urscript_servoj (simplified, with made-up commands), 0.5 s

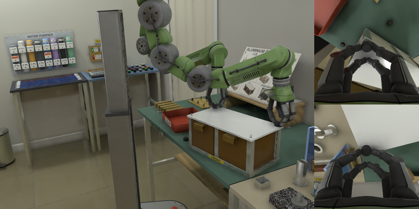R joints 21 11 35 66 133 136 3, 550 -361 179, 10 3 -99, -29 96 0, 20, tips 19 -18 146, 18 18 146, -18 6 145, -18 -4 145. L joints -45 -15 59 68 131 142 -37, 350 -107 177, -5 -9 -99, 88 -48 0, 19, tips 19 17 146, 18 -18 146, -18 -5 146, -18 6 145. Torso joints 841. Base. Camera 35 -1417 621, 3 95 -30, 100 -5 -6
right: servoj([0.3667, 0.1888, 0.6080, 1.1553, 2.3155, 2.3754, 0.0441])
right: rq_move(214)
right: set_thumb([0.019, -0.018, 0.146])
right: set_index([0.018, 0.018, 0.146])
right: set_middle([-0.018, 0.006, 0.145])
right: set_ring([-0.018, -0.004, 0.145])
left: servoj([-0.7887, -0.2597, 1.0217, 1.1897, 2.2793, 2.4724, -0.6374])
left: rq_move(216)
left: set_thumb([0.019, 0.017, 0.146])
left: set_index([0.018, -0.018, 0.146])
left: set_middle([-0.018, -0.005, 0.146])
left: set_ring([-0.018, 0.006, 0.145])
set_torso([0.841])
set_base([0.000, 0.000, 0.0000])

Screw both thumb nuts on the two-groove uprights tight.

right: servoj([0.3545, 0.2224, 0.5134, 1.2411, 2.2359, 2.3839, 0.7455])
right: rq_move(248)
right: set_thumb([0.019, 0.017, 0.125])
right: set_index([0.018, -0.027, 0.115])
right: set_middle([-0.018, -0.036, 0.110])
right: set_ring([-0.018, 0.038, 0.109])
left: servoj([-0.7836, -0.2993, 1.1276, 1.0821, 2.2825, 2.4818, -1.0997])
left: rq_move(249)
left: set_thumb([0.018, -0.017, 0.126])
left: set_index([0.020, 0.029, 0.113])
left: set_middle([-0.018, 0.038, 0.110])
left: set_ring([-0.018, -0.036, 0.110])
